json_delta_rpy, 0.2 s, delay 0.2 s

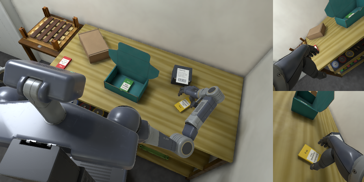R 431 -522 59, 1 0 -100, 71 71 0, 84, tips 15 -3 125, 21 96 126, 4 96 126, -13 96 122, -28 97 106. L 335 300 161, 8 -4 -100, -94 34 -9, 79, tips 15 0 124, 21 -93 125, 4 -94 125, -12 -94 121, -28 -95 107. Base. Camera -188 -257 1053, 53 3 -85, 16 -99 7

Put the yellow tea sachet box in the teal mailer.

{"right": {"position": {"x": 0.3, "y": 0.1, "z": -14.4}, "rotation": {"roll": 0.0, "pitch": 0.0, "yaw": -0.3}}}
